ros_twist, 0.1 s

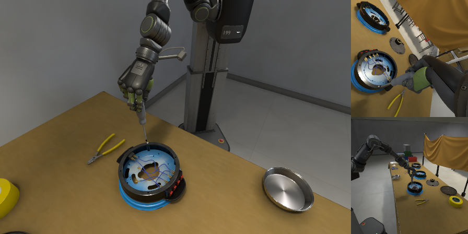R 485 -455 265, -4 -14 -99, 84 -54 4, 18, tips 17 31 113, 25 65 113, 9 66 114, -12 41 61, -26 46 51. Camera 909 -435 579, -73 16 -66, 20 98 2

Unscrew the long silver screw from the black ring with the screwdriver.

twist: {linear: {x: -0.003, y: -0.007, z: 0.001}, angular: {x: 0.00, y: -0.04, z: -1.88}}
gripper: {position: 0.003}
thumb: {thumb_x: 0.000, thumb_y: 0.000, thumb_z: 0.000}
index: {index_x: 0.000, index_y: 0.000, index_z: 0.000}
middle: {middle_x: 0.000, middle_y: 0.000, middle_z: 0.000}
ring: {ring_x: 0.000, ring_y: 0.000, ring_z: 0.000}
little: {little_x: 0.000, little_y: 0.000, little_z: 0.000}
